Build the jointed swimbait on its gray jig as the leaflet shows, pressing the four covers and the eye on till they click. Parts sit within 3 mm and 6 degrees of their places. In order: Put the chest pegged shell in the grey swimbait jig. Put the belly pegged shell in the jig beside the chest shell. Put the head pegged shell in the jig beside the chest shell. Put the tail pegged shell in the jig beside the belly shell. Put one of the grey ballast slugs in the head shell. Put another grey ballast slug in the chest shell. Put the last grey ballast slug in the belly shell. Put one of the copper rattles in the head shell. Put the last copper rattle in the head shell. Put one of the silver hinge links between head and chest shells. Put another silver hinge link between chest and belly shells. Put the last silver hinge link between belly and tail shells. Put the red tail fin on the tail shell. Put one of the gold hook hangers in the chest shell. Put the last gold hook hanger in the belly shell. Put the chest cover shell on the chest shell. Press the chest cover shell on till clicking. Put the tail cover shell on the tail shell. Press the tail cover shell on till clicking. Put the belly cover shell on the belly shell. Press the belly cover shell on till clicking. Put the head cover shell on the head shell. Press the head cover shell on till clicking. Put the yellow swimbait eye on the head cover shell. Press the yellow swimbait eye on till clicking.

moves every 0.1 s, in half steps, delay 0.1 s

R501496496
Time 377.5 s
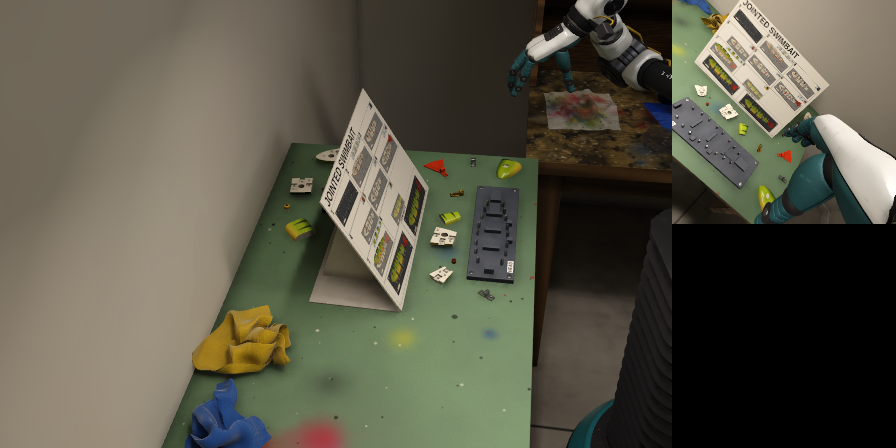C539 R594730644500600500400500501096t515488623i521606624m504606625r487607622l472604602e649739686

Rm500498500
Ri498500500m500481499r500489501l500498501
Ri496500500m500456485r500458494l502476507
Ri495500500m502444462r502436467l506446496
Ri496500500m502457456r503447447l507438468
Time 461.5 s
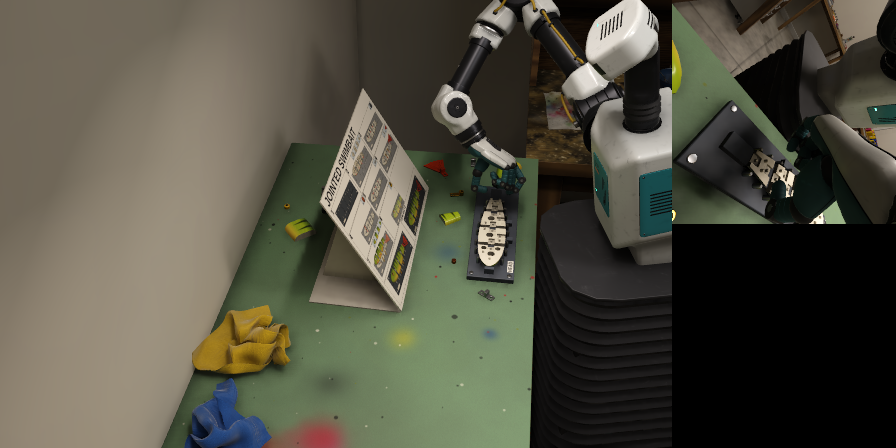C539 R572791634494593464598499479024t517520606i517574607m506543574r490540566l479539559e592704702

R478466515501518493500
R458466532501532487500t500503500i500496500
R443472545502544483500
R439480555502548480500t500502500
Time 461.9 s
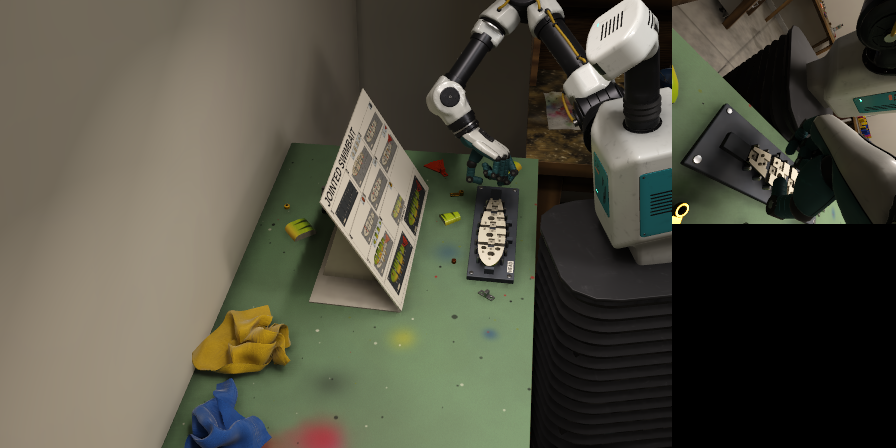C539 R565786639494594466592492462017t517524606i517568607m506543574r490540566l479539559e597709707

R442482561501550479500t500498500
R444484565498550479500t500501499i500497499m500500499r500500498l500500499
R447486571498550479500t500502500i500500501m500500501r500499500l500500501
R448486572501550479500t500502500i500498500m500501500r500500499l500500499
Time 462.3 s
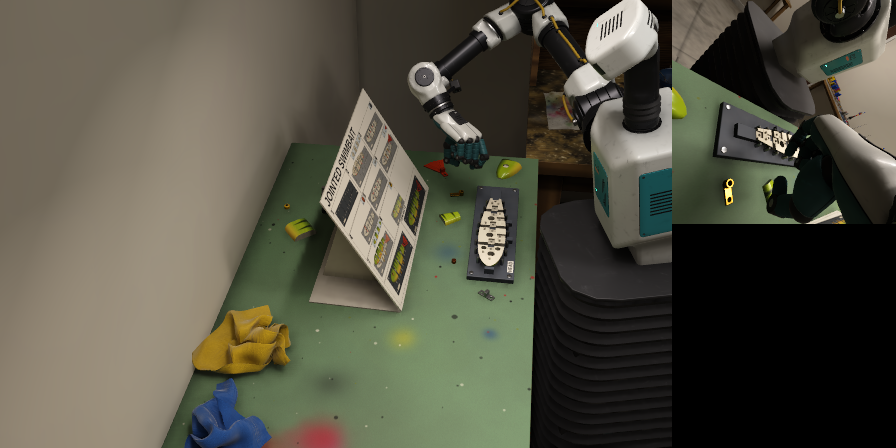C539 R553783653497594467571479432015t517525606i517566607m506543573r490540565l479539559e602719712

R448486575502550480500t500500501i500501501m500500501r500500501l500500501
R449488573502550483500t501500500
R451490569502550483500i500501500
R451492563504548484500
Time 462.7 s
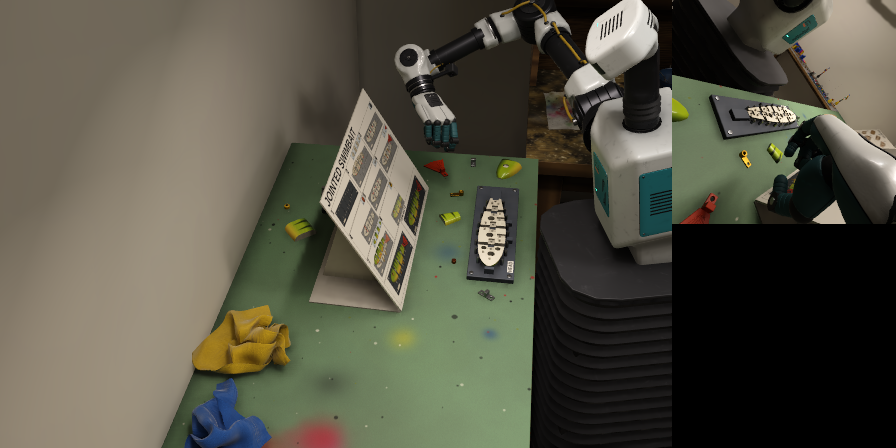C539 R541781669498595468538471412014t517526606i517566608m506543574r490540566l478539560e604724713

R448496555505548486500
R444500544505548486500
R439502538507550487500
R434506531507550487500
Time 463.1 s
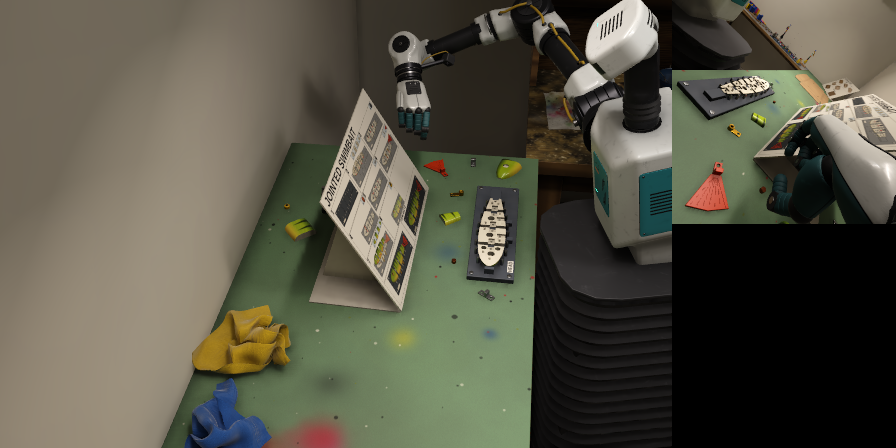C539 R530781680499596471501471404014t518527606i517567608m506543574r490540566l478539560e601722712

R428508523508552486500
R427508513510550487500
R425508506510550487500
R426506499508550486500
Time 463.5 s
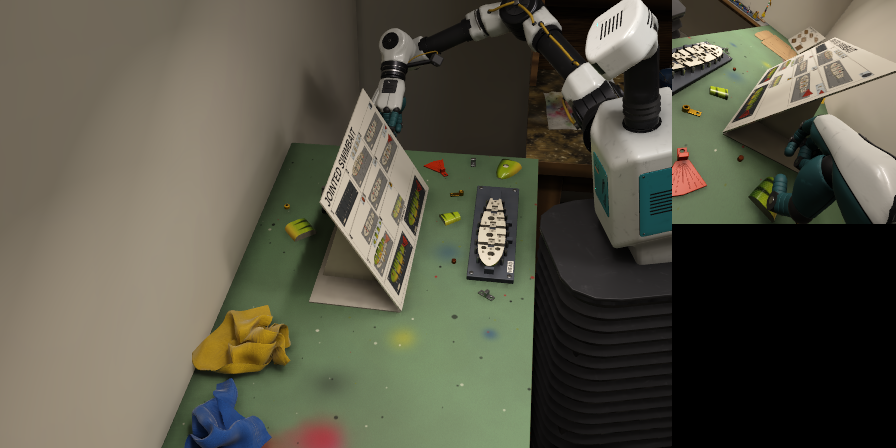C539 R514783685500597477463478410014t518527606i517567608m506543574r490540566l478539560e593717708

R428504492508548486500
R428506486507546484500
R430510480505546486500
R434522476503544489500
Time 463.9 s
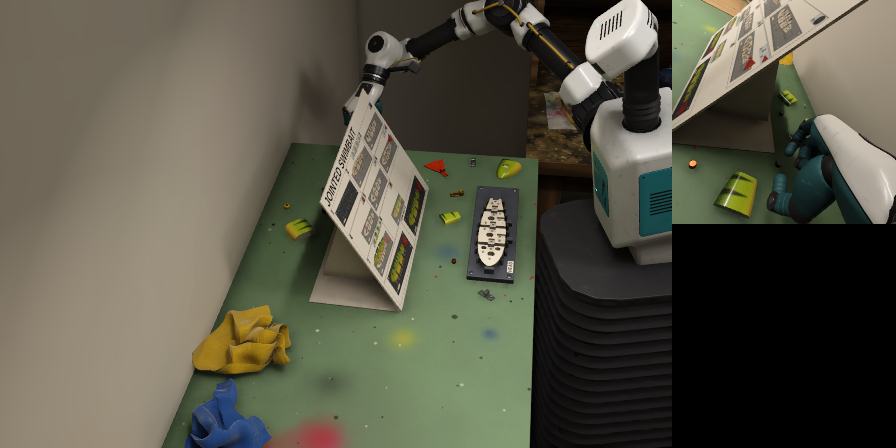C539 R498785684504598481433488427014t518527606i517567608m506543574r490540566l478539560e582712700

R443532476501538490500
R463542481501526493500
R484542488501514499500
R498526493
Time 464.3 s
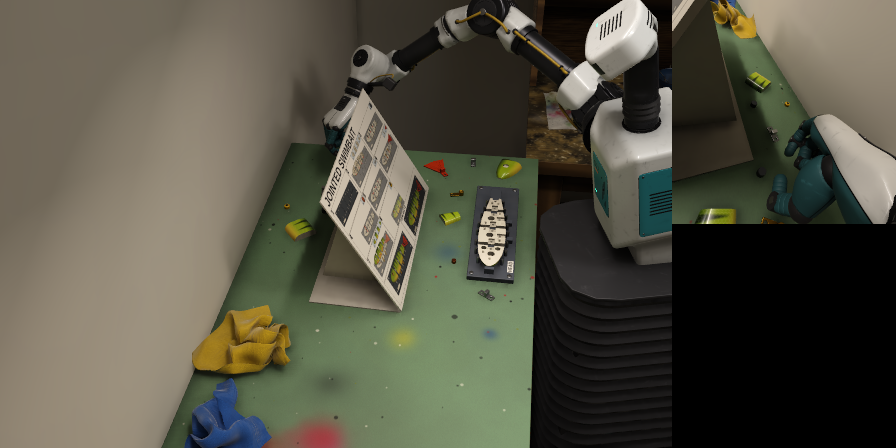C539 R488793681507598480417494445014t518527606i517567608m506543574r490540566l478539560e574713695

hold
R503496497500500500500
hold
hold
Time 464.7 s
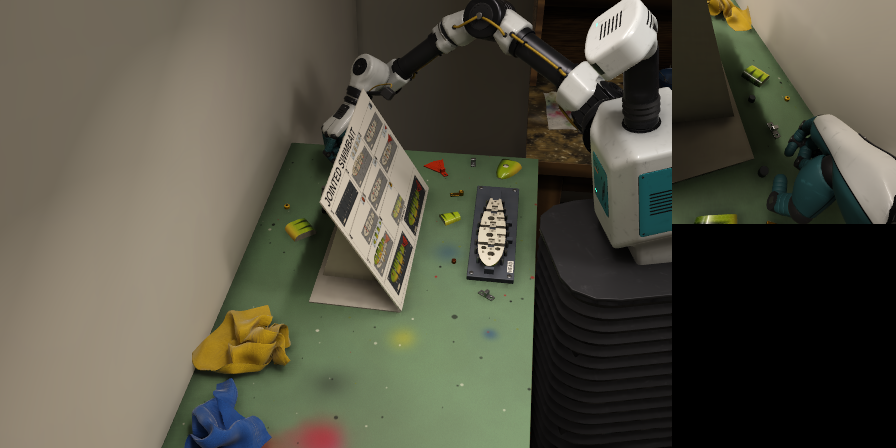C539 R487795681506598480416494446014t518527606i517567608m506543574r490540566l478539560e574713695

hold
R504496498
R506502494
R508512488
R511522486
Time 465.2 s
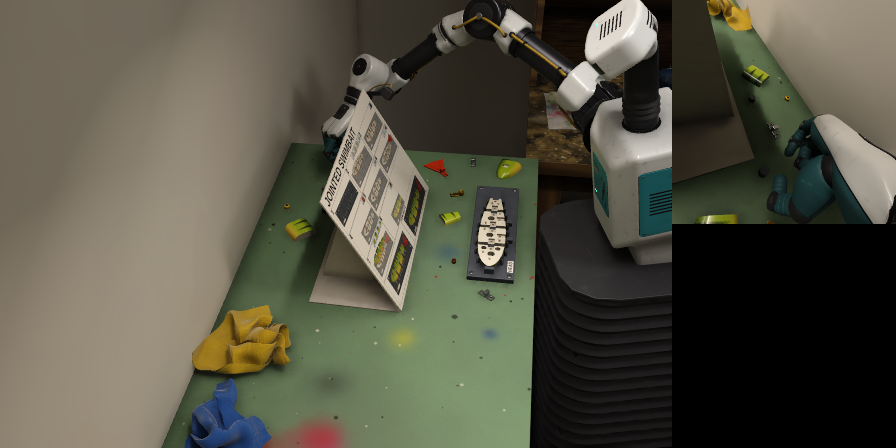C539 R488796680506598480416494446014t518527606i517567608m506543574r490540566l478539560e574714695

R511528486
R510530487
R507528493501500501500
R506522494
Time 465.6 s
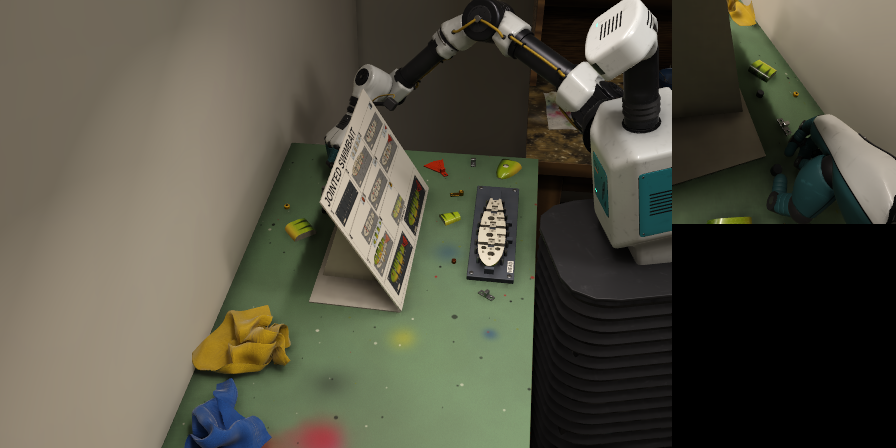C539 R489803677506598480416494446014t518527606i517567608m506543574r490540566l478539560e572715694

R503514497
R503506497
hold
hold
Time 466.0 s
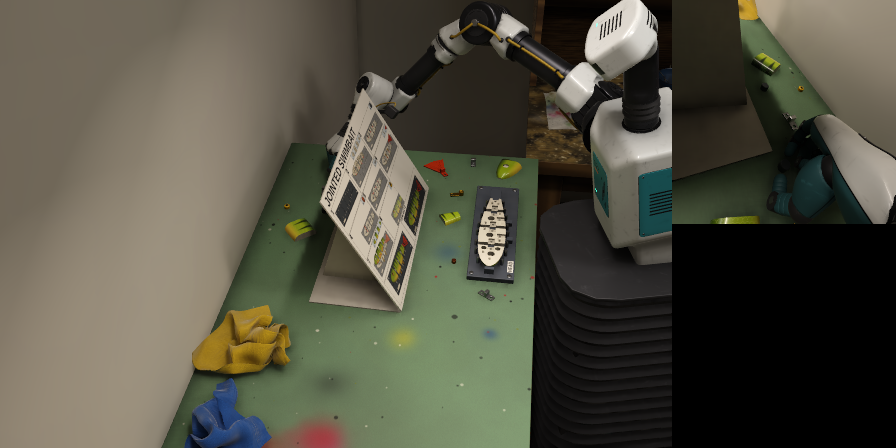C539 R489806677506598480416494446014t518527606i517567608m506543574r490540566l478539560e572716694

Rt500505500i501495500
hold
Ri500495500
Ri500495500
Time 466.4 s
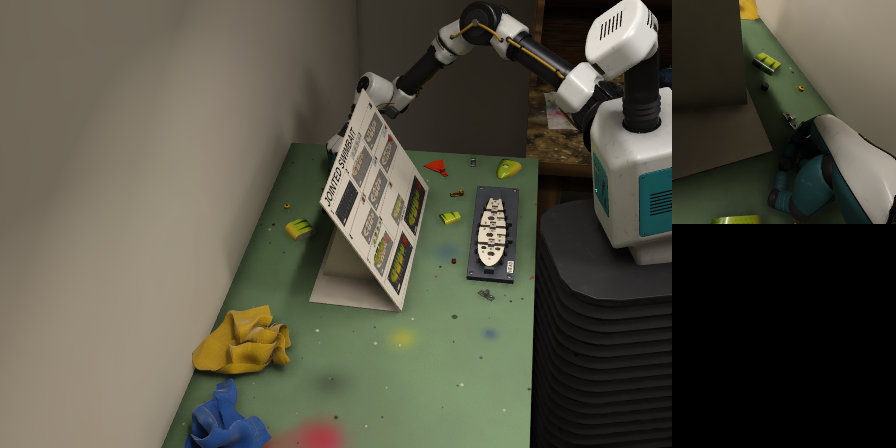C539 R490806677506598480416494446007t518531606i518562608m506543574r490540566l478539560e572716694

Ri500495500
Rt500502501i501495500
Rt500503501i501495500
Rt500501500i500499499l501500499
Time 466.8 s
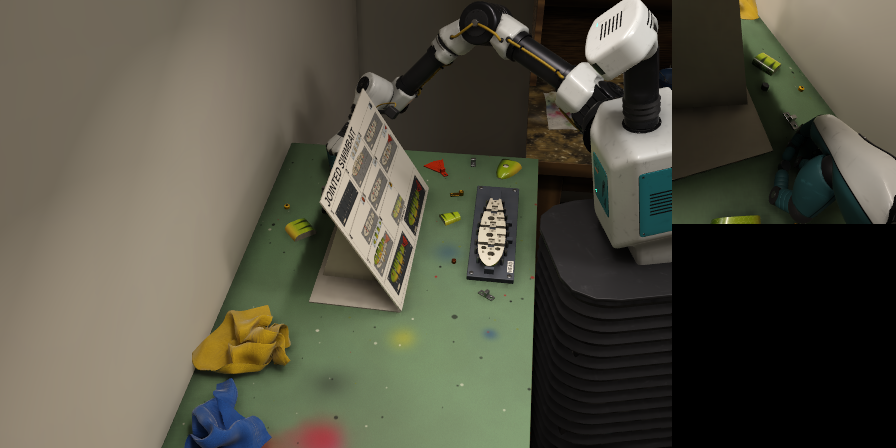C539 R490806677506598480416494446004t518532606i519558608m507543574r490540566l478539560e572716694

R501498499t500502499i500498498m500500497r500500497l501500497
hold
R501496499t500503499i501496499m500500497r500500497
R501490499m500500497r500500497l500500497
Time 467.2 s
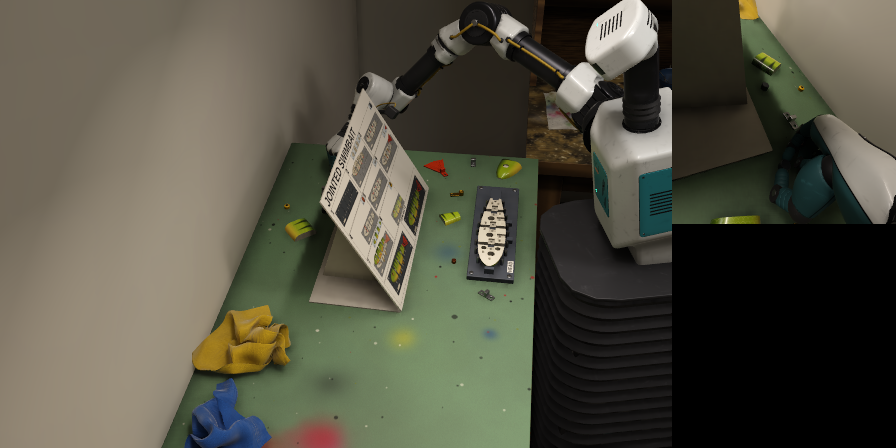C539 R489806677506598480416494446003t518533606i518558608m507543571r490540563l479539557e571716694

R501482499m500500497
R504470498m500500497r500501497l500501498
R504458498m500501498
R503452497
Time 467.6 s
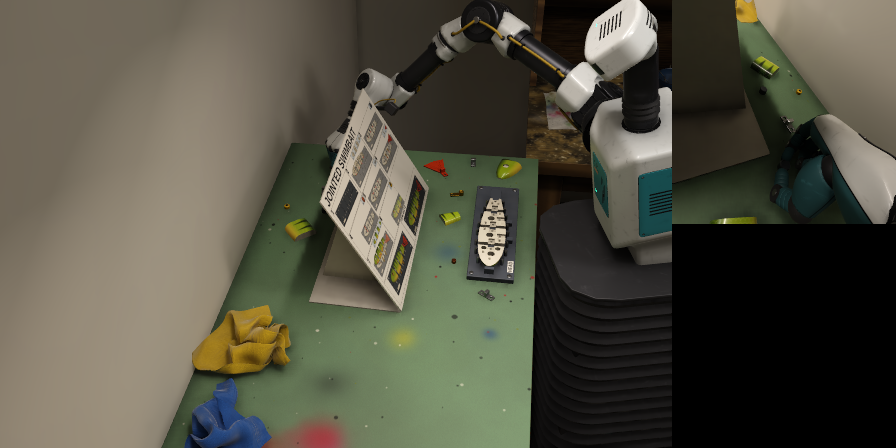C539 R490801677506598480416494446003t518533606i519558609m507543568r490541560l478540555e574714695

R501454499
R501470499t500501499
hold
hold
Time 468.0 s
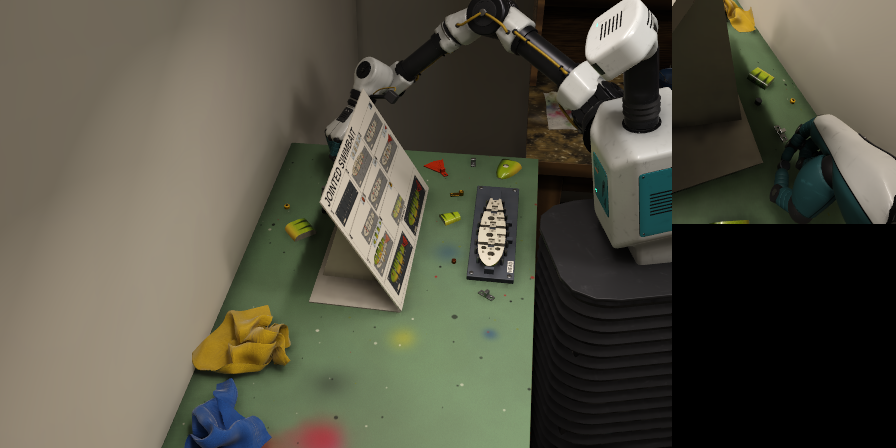C539 R489796677506598480416494446003t518533606i519558609m507544568r490541560l478540555e575712696

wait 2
R504494498
hold
R504494498
hold
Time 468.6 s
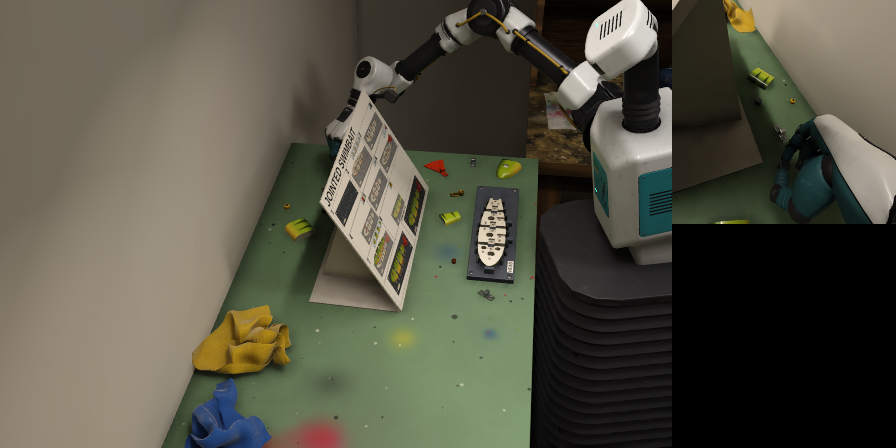C539 R490795677506598480416494446003t518533606i519558609m507544568r490541560l478540555e576712696

hold
hold
R504476498
R506454500499498501500
R513428504496494504500
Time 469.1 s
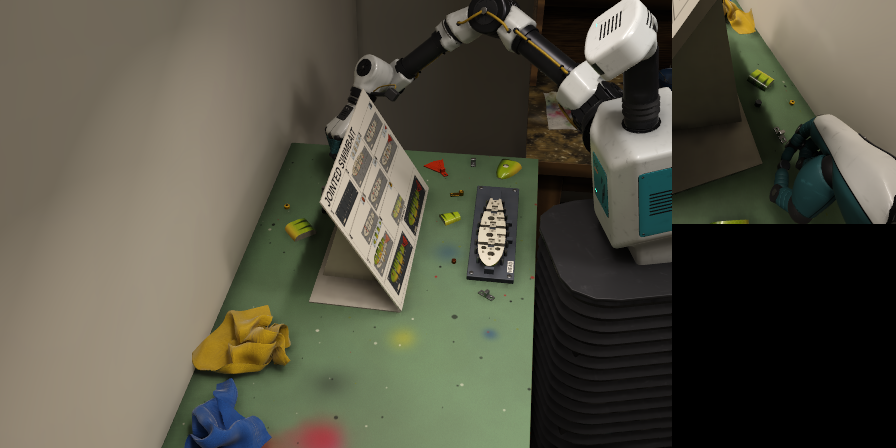C539 R490791677505598480416494445003t518533606i519558609m507544568r490541560l478540555e577711696

R524410509492490506500
R540398516487486507500
R551398519485482510500
R561406517485480510500
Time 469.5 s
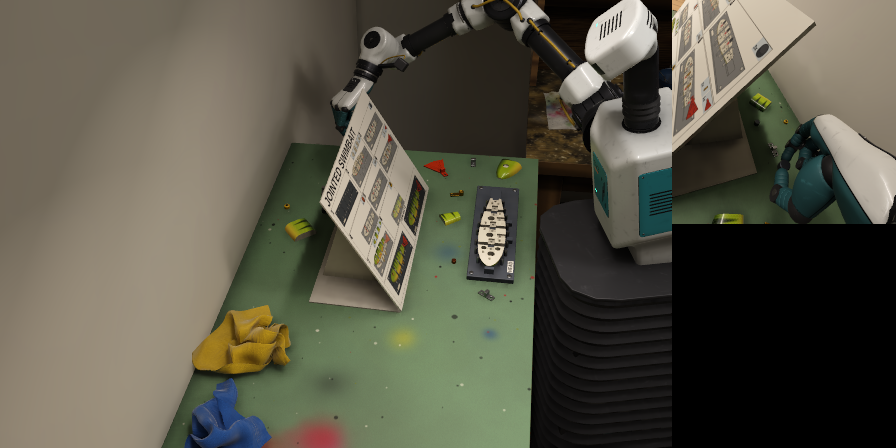C539 R497772680502596473423484439003t518533606i519558609m507544568r490541560l478540555e589709703

R567412514486478509500
R571422507487476507500
R575430497489472506500t500502499i500496498
R576436478492470506500
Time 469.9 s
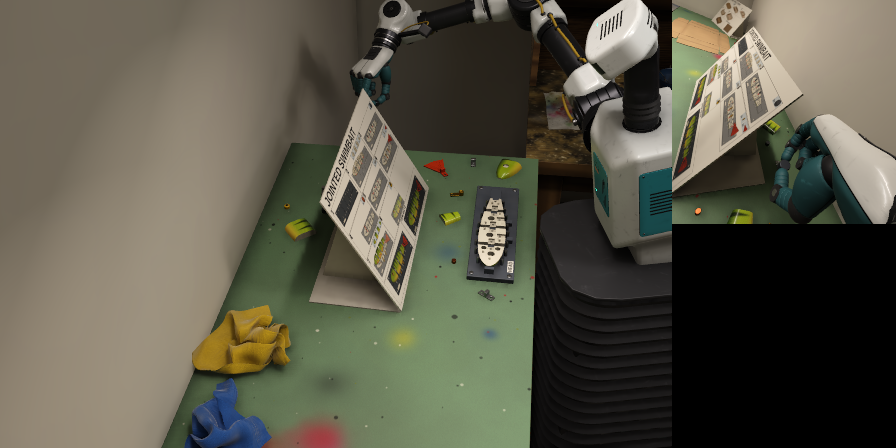C539 R510756682501594465435473429003t518533606i519558609m507544568r490541560l478540555e602713710

R574438457496470504500m500500499r500501499l500500499
R568446432503470500500
R562454412508472497500
R553466404514478497500
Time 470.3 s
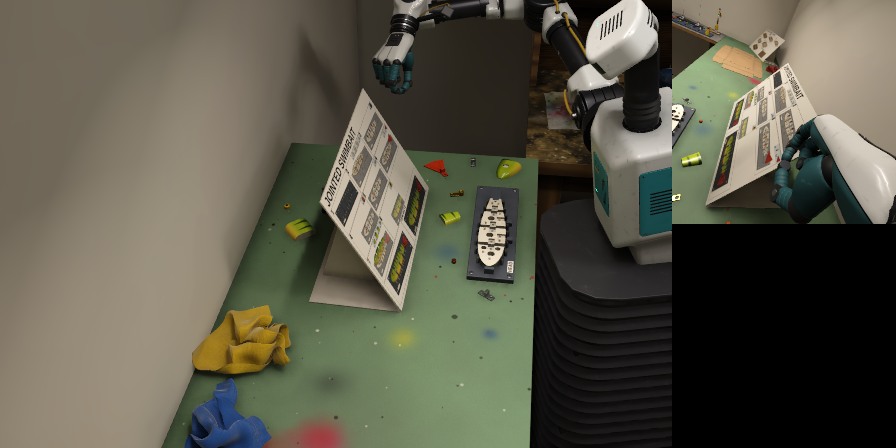C539 R524745670507594467452474417003t518533606i518558609m507544567r490542559l478540554e608713711

R549474408516482498500
R543482423514486500500
R535488445511490500500
R519492471507494501500
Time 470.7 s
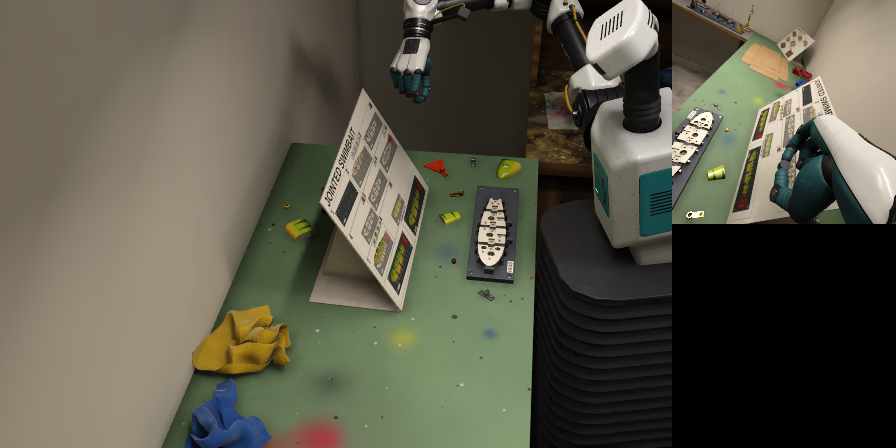C539 R533742655510597478461484410003t518533606i518558609m507544567r490542559l478540554e610705709

hold
R503498497m500500501r500500501l501500501
R503498497499500499500
R503496497
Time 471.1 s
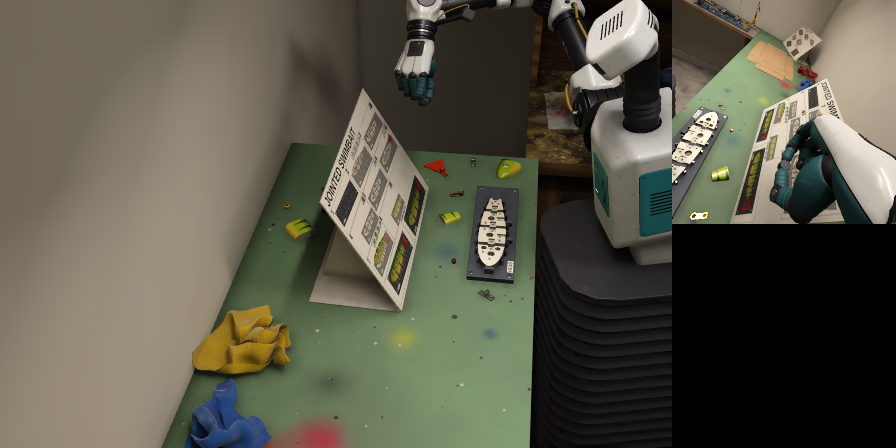C539 R534742654510597479462484409003t518533606i518558609m507544567r490542560l479540554e610704708

hold
B500500501
B499499508
B496496521
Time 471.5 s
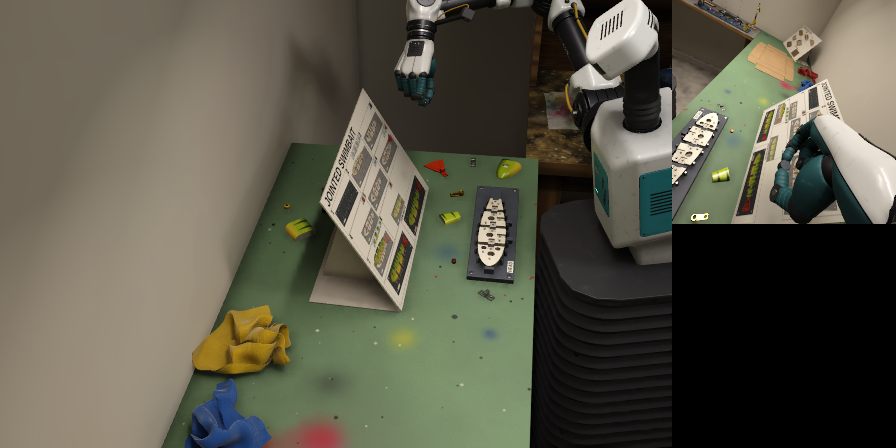C539 R534742653511597479462484409003t518533606i518558609m507544567r490542560l479540555e609704708

B493493536
B491490550
B489488560
B488486569
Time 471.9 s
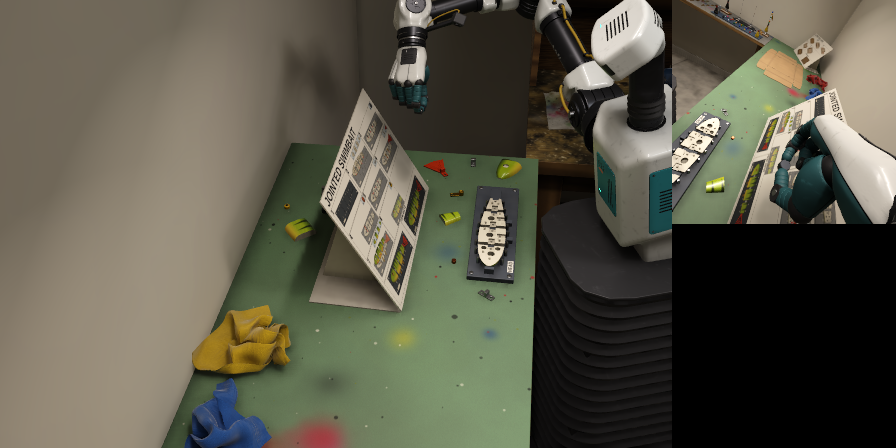C539 R529742642514597481475484404003t518533606i518558609m507544567r490542560l479540555e597704707

B487485574
B487485575
B488486572
B489487566
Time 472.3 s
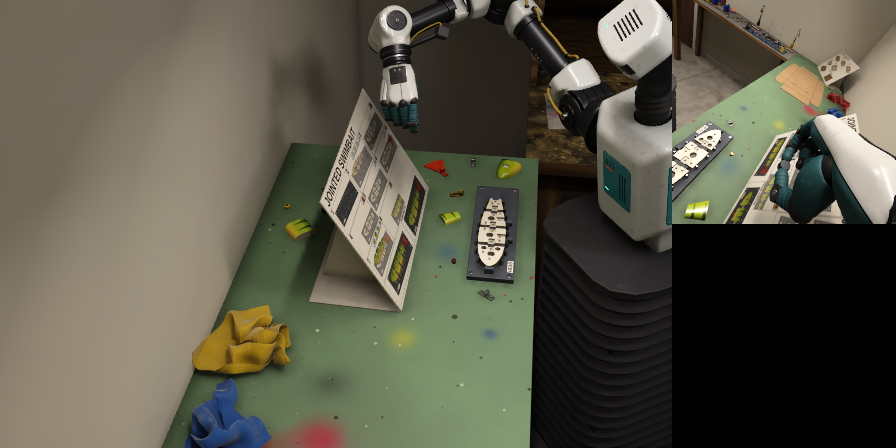C539 R525742623518597484496484401003t518533606i518558609m507544567r490542560l479540555e577704701

B490489557
B492491545
B494494533
B497497516
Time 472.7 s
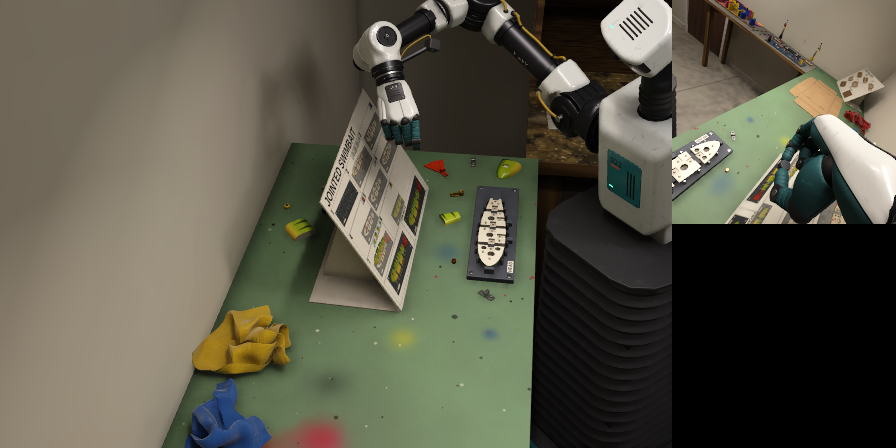C539 R525742611520597487510485402003t518533606i518558609m507544567r490542560l479540555e565704695

hold
hold
hold
hold
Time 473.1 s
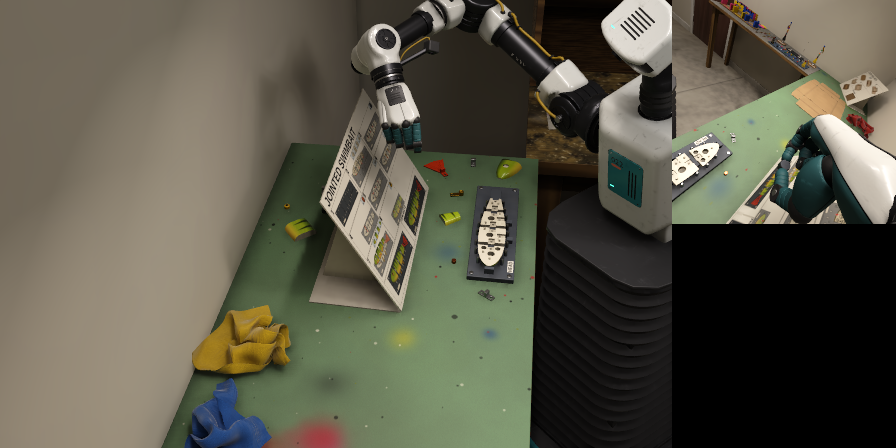C539 R525742610520597487511485402003t518533606i518558609m507544567r490542560l479540555e565704695

R517518488503498500500
R532540475507494501500
R549562463510492501500
R556574459511490503500
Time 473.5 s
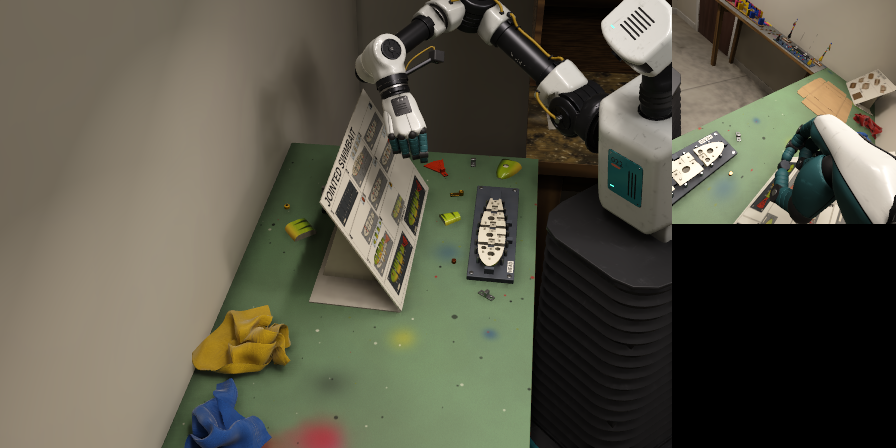C539 R530750606520598492514489402003t518533606i518558609m507544567r490542560l479540555e564704693

R561580459510490501500
R564582462510488501500
R567582464507488501500
R571582466503490500500
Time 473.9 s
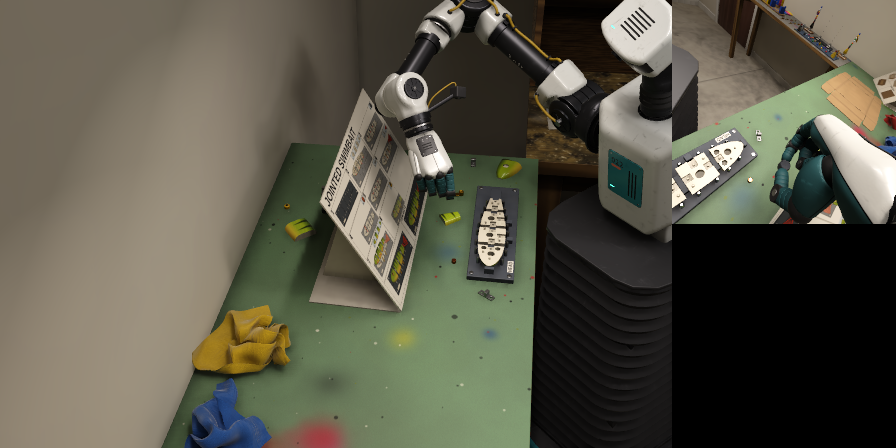C539 R543768598520598501523496403003t518533606i518558609m507544567r490542560l479540555e560700687

R579580470499492499500
R581576475496492499500
R572574483496494499500m500500499r500500499l500500499
R556572487496496499500
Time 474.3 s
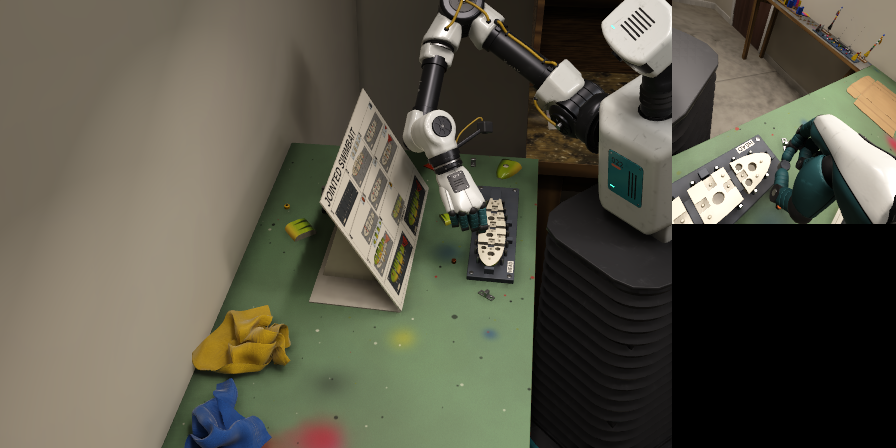C539 R559785593521598501528495404003t518533606i518558609m507544567r490542560l479540554e554703682

R537562493
R520548497
R508526500
hold
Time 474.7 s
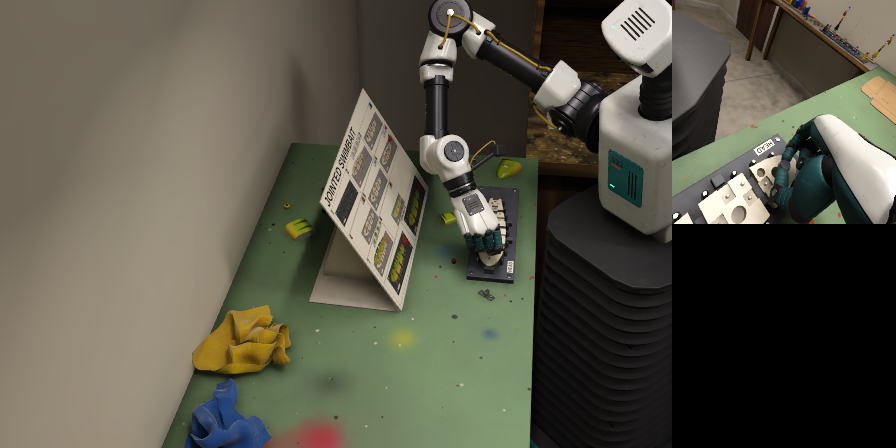C539 R564796592521598500529493405003t518533606i518558609m507544567r490542559l479540554e549707679

Rm500500501l500500501
Rr500500501
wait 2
R500498497
hold
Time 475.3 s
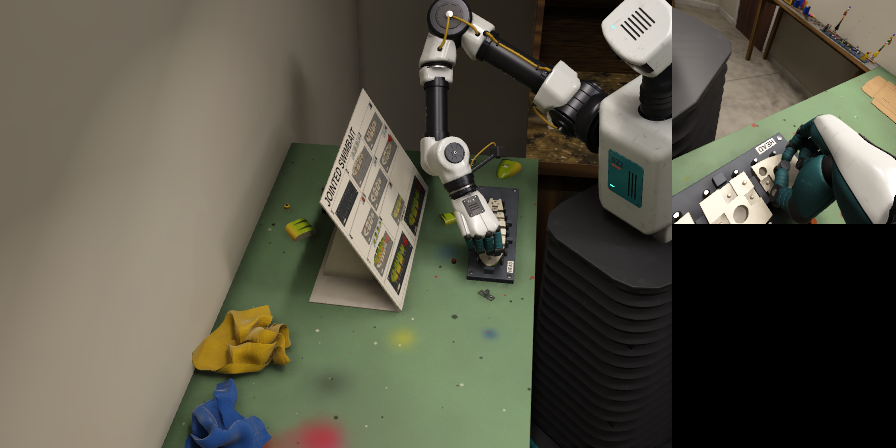C539 R564796592521598500529493405003t518533606i518558609m507544567r490542560l478540555e549707679

hold
hold
R503500497
R504502498
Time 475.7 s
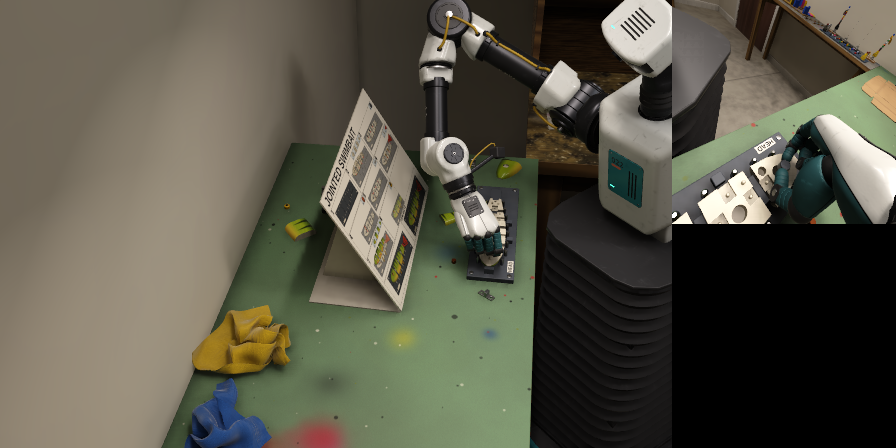C539 R563796592521598500529493405003t518533606i518558609m507544567r490542560l478540555e549707679

R504506498
R504506498
R504506498
R503506497
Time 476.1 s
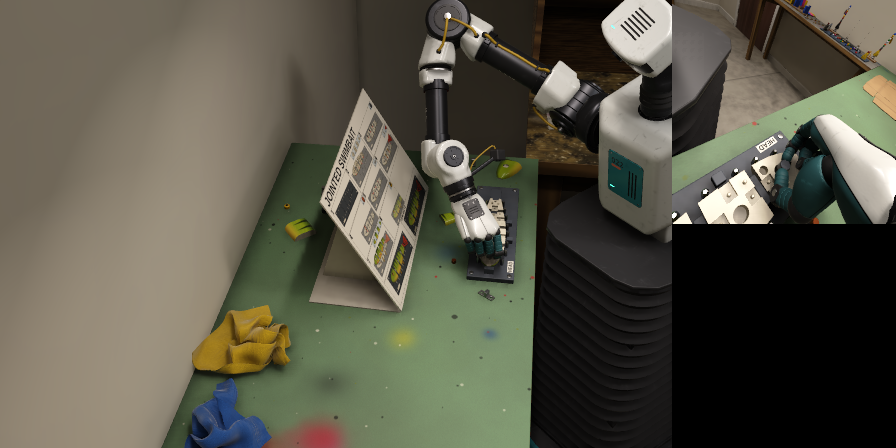C539 R564798592521598500529493405003t518533606i518558609m507544567r490542560l478540555e548707678

R501504499
R503504500
R503504500
R503504500
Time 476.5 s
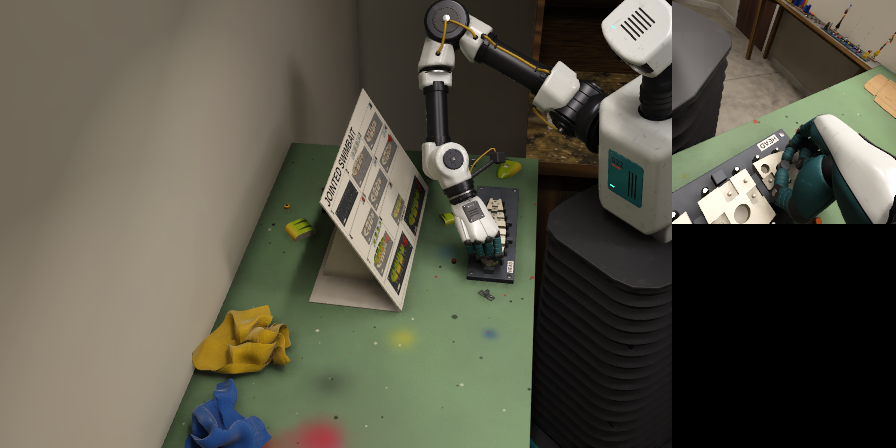C539 R564799592521598500529493405003t518533606i518558609m507544567r490542560l478540555e548708677

R501496499
hold
hold
hold
hold
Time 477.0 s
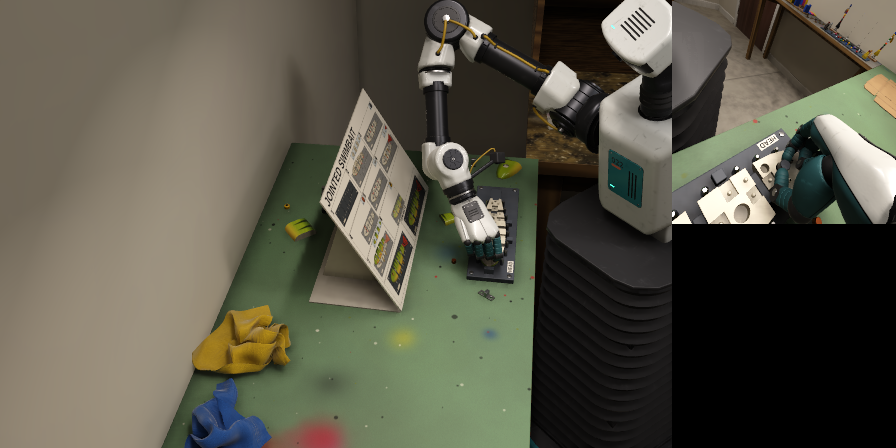C539 R564799592521598500529493405003t518533606i518558609m507544567r490542560l478540555e548708677

hold
Rt499501500i500498499
Rt500501500i500499500
Rt500498500i500502500
Rt500496501i499504500
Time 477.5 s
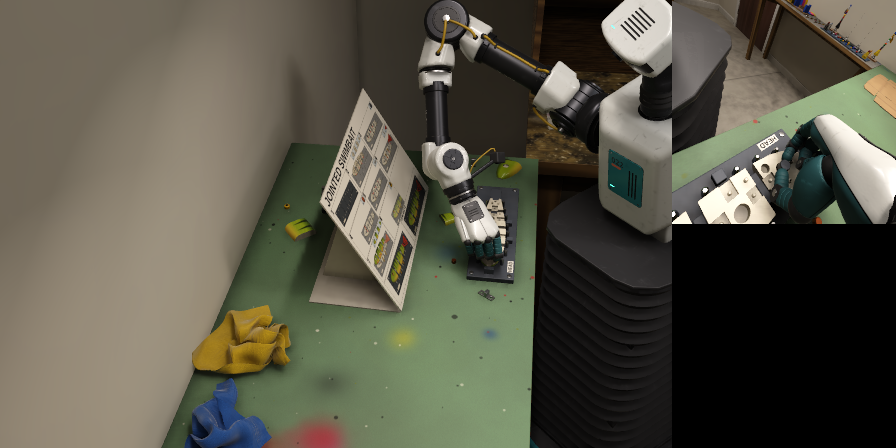C539 R564799592521598500529493405004t518533607i518559609m507544567r490542560l478540555e548708677

Rt500494501i499507499m500500501r500500501l500500501
Rt500494501m500499504r500500502l500500502
Rt500495500i500503499m500499505
Rt499496499m500500505r500500502l500500502
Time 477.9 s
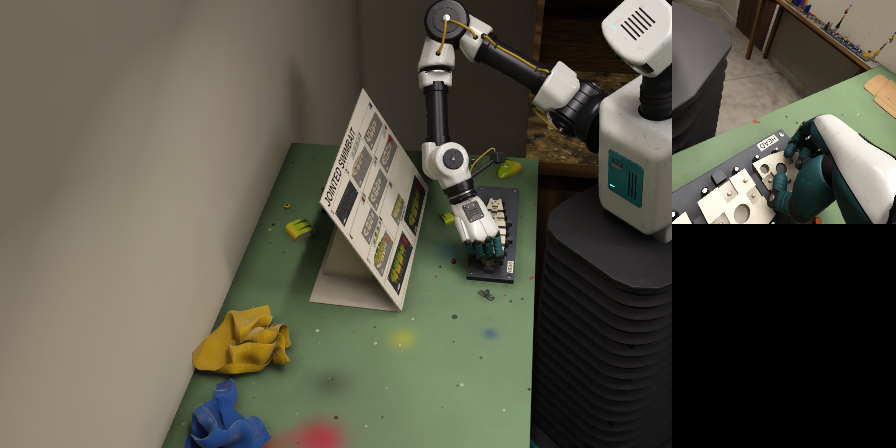C539 R564799592521598500529493405013t518527607i517565608m507543571r490542562l478540556e548708677

Rr500500502
R504490498t499500500i500499500l500500502
R501480499t500504500r500500502
R498468496
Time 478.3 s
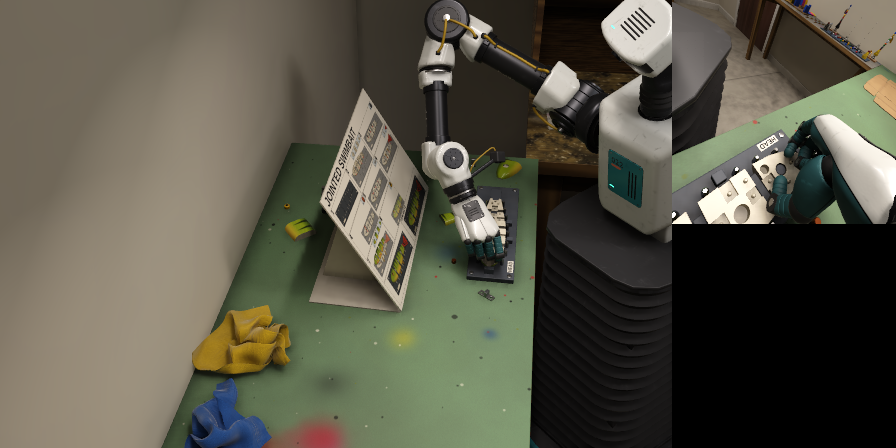C539 R564798592521598500529493405014t517526606i518565608m507544573r490542564l478540558e549707678

R493460496r500499501
R487456493m499500501r500499501l501499501
R484460493
R491476495r500499501
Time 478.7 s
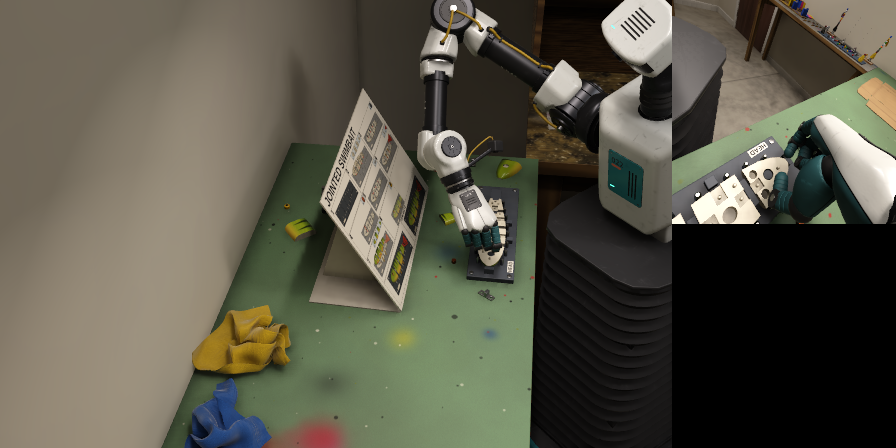C539 R561790591521598500529493405010t517529606i518565608m506544574r490541565l479539559e551703679

hold
hold
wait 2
R503498500
hold
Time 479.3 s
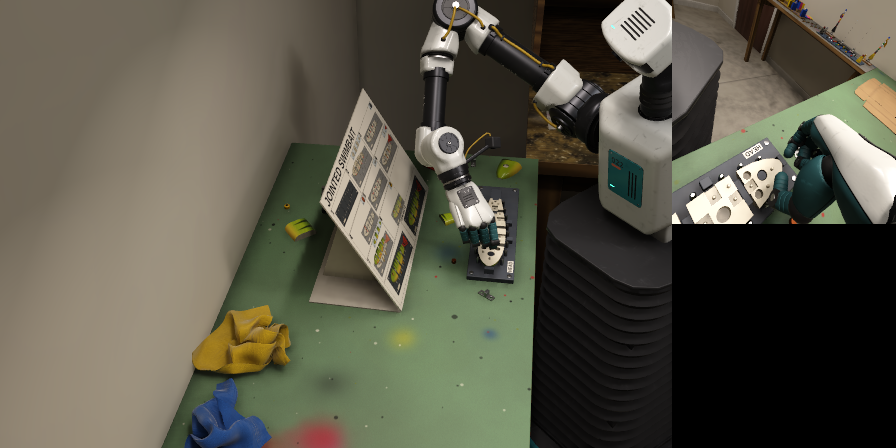C539 R561789591521598500529493405010t517529606i518565608m506544574r490540566l479539559e552702679

R503498500
hold
hold
R480478503500496503500t500498501i500502500
R456456508499492507500
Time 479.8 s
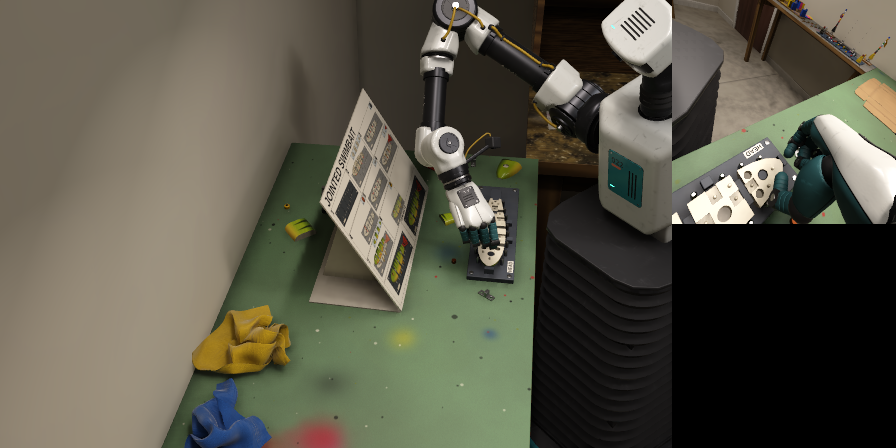C539 R559788591521598500530494405011t517529606i518565608m506544574r490540566l479539559e552702679

R432436513498490514500t500498500
R417426518498492517500
R410420522499496518500
R410418522500500517500
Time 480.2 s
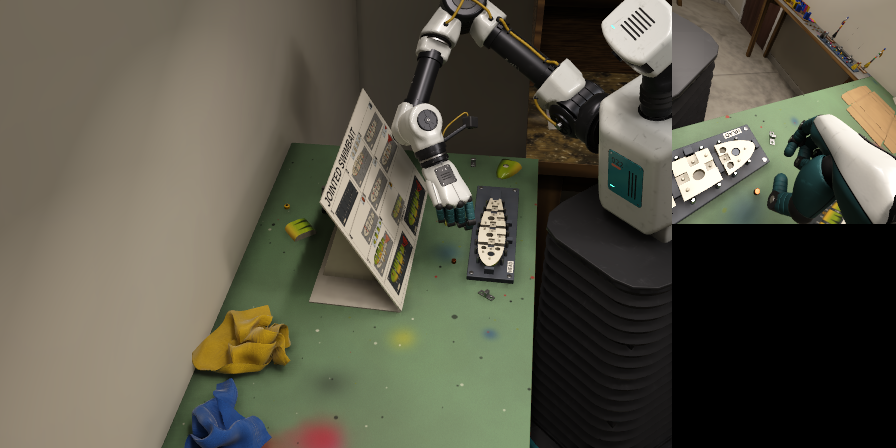C539 R542773595510600499535495407013t517527606i518566608m506544574r490540566l479539559e557698682

R414418523500502517500
R417416526499502518500
R420414529498504517500
R419410533496506518500
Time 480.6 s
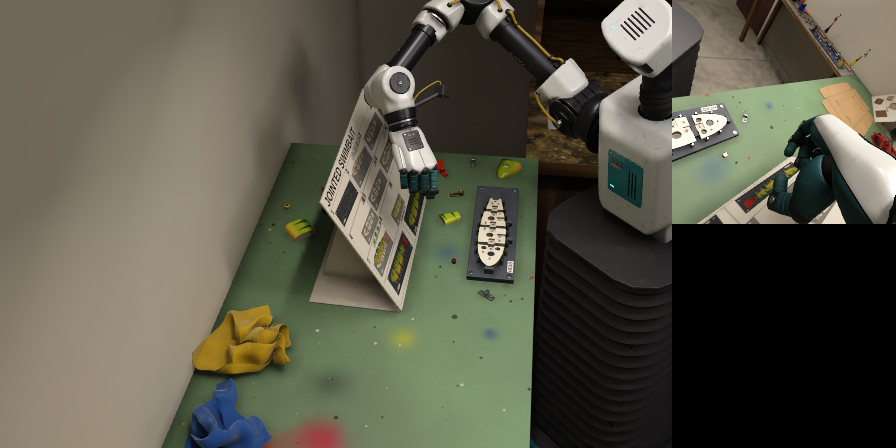C539 R523756601497600498534499406013t517527606i518567608m506544574r490540566l479539559e562693683

R420408537495506517500
R423406540492508517500
R423410543492508517500
R426418548490506516500
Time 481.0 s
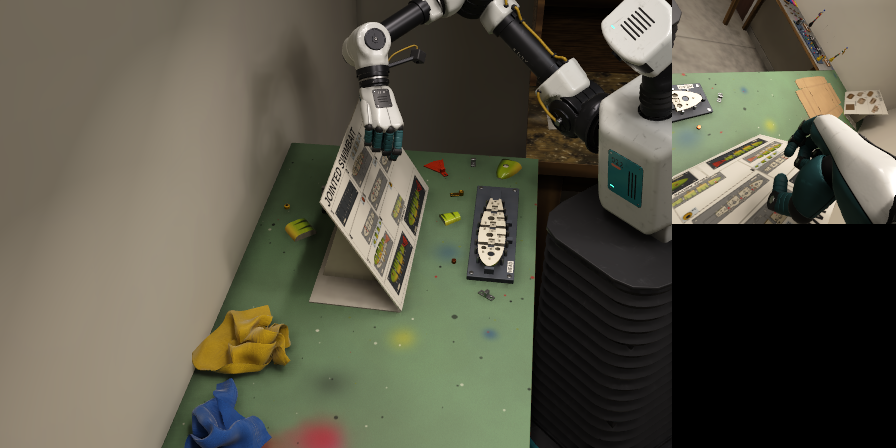C539 R505737609485599492529497404013t517527606i518567608m506544574r490540566l479539559e564690683

R426430554486504514500
R426448560482502513500
R427480568480502509500
R430510571480500506500
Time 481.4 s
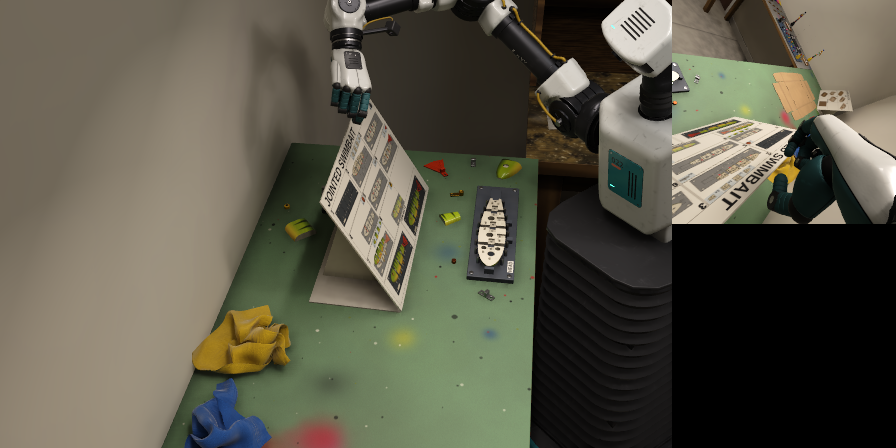C539 R489727621476595481528488405013t517527606i518567608m506544574r490540566l479539559e561694684

R435540571480500503500
R445560566483500503500
R456578563484500502500
R467586560489500500500
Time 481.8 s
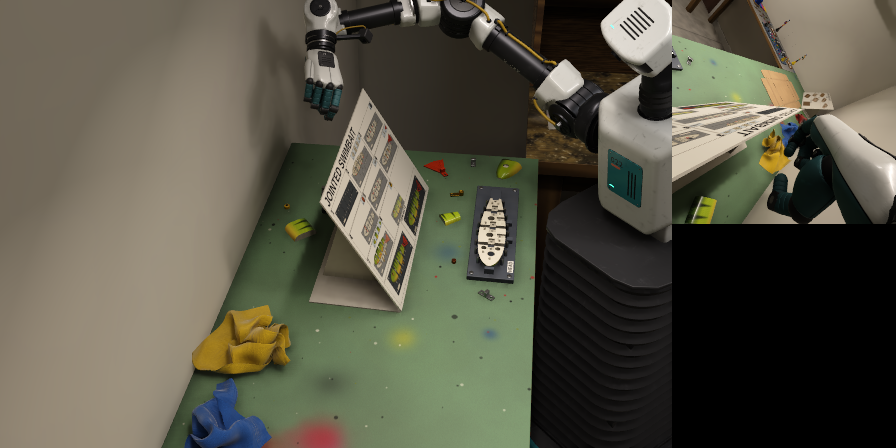C539 R476739635475591468529475407013t517527606i518567608m506544574r490540566l479539559e555706686

R476596557492502500500
R483598553496504499500
R491606547503502497500
R498608534511500497500
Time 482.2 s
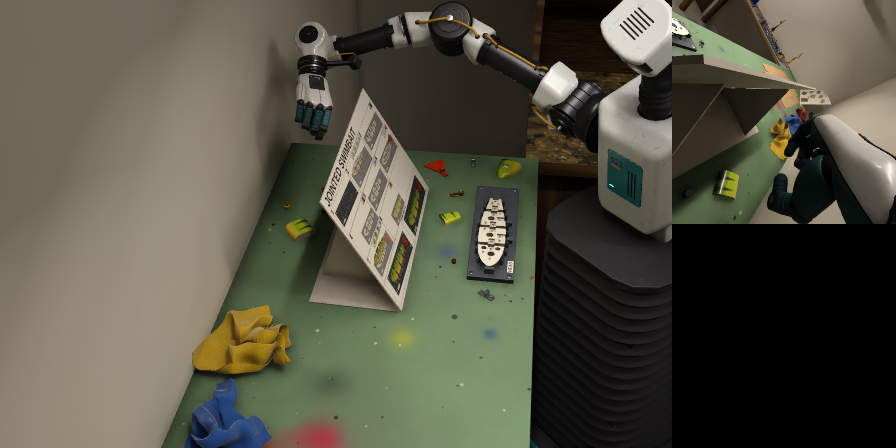C539 R471761647476590465527472408013t517527606i518567608m506544574r490540566l479539559e551717688

R504612510521496495500
R510608487530492492500
R512598467531490494500
R512584462527490495500
